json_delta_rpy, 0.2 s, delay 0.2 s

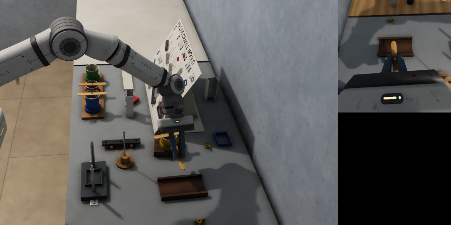R 747 8 887, 11 -64 -76, -99 -16 0, 15. Base. Camera 580 -945 1821, 10 78 -62, 99 -8 6

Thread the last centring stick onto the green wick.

{"arm": {"position": {"x": -25.6, "y": 38.5, "z": 9.5}, "rotation": {"roll": -0.4, "pitch": -0.3, "yaw": 6.6}, "grip": 0.00}}
